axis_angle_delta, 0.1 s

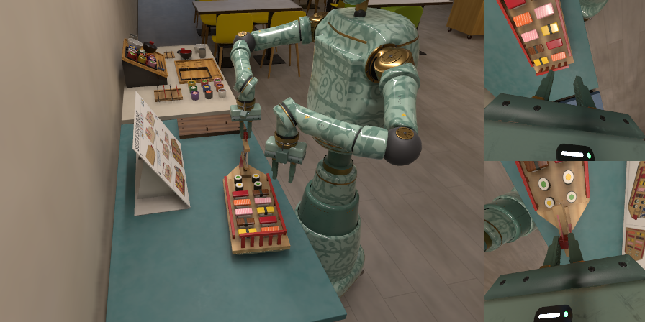R 403 -53 1004, -1 -1 -100, 99 -15 -1, 15. L 389 300 1058, 0 1 -100, -79 61 0, 39. Base. Camera 754 1093 1713, -23 -79 -57, -96 27 1

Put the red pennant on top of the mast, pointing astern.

right position: 0.0 0.0 0.0; gripper: 2.8
left position: 0.0 0.0 0.0
base: 0.0 0.0 0.0
